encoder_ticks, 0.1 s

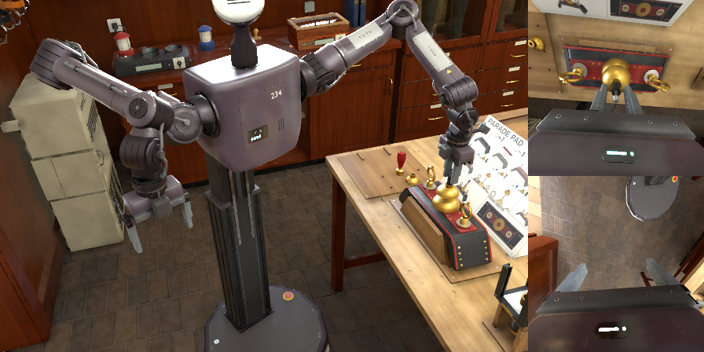R joints 28 136 -15 134 -73 41 122, 284 -394 408, 0 0 -100, 0 100 0, 110. L joints -28 118 2 102 -57 18 2, 413 471 222, 0 0 -100, 92 -39 0, 30. Torso joints 835. Base. Camera 1049 -622 1061, -69 45 -57, 59 81 -7
2370,3594,1874,3569,1221,2520,3439,110,1727,3393,2075,3207,1399,2258,2071,30,835,0,0,2048

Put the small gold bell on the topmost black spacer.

2371,3594,1873,3569,1221,2520,3438,110,1752,3396,2068,3212,1385,2267,2068,30,835,0,0,2048
